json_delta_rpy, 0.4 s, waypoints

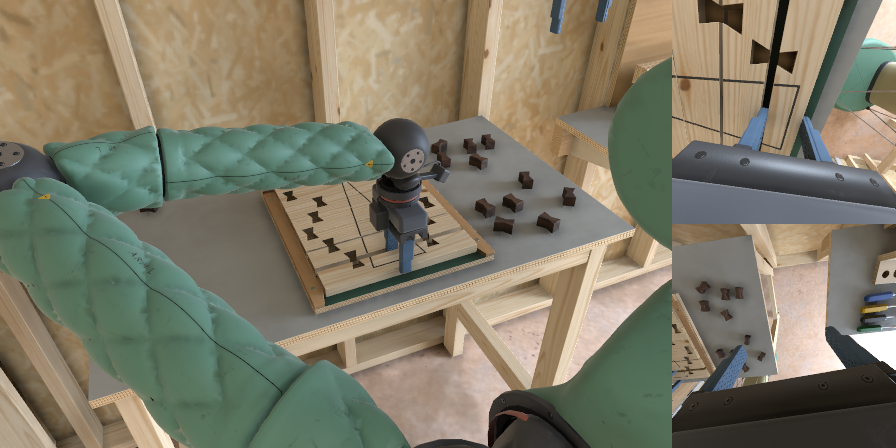R 743 -543 279, 0 0 -100, 0 -100 0, 110. L 554 -8 35, 0 0 -100, -99 11 0, 44. Camera -42 360 641, 73 -32 -61, -44 -90 -6

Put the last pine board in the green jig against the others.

{"right": {"position": {"x": 0.0, "y": 0.1, "z": 0.0}}, "left": {"position": {"x": -0.1, "y": -1.5, "z": 1.9}, "rotation": {"roll": 0.1, "pitch": -0.1, "yaw": 0.0}, "grip": 0.54}}
